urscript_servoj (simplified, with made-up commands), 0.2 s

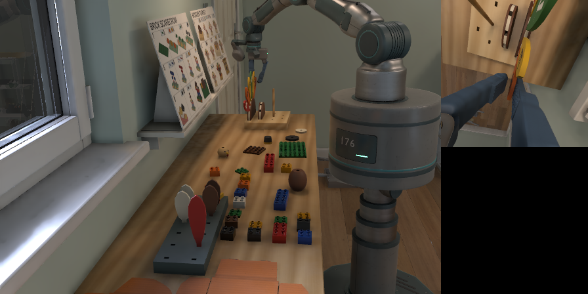R joints 102 61 56 0 62 42, -126 -714 163, 0 -1 -100, 58 -81 1, 15. Torso joints 193. Base. Camera 1412 794 569, -63 -71 -31, -74 67 -4
servoj([1.7873, 1.0667, 0.9783, 0.0051, 1.0874, 0.7283])
rq_move(213)
set_torso([0.193])
set_base([0.000, 0.000, 0.0000])

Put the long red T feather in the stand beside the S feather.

servoj([1.7871, 1.0663, 0.9732, 0.0051, 1.0926, 0.7286])
set_base([0.000, 0.000, -0.0001])
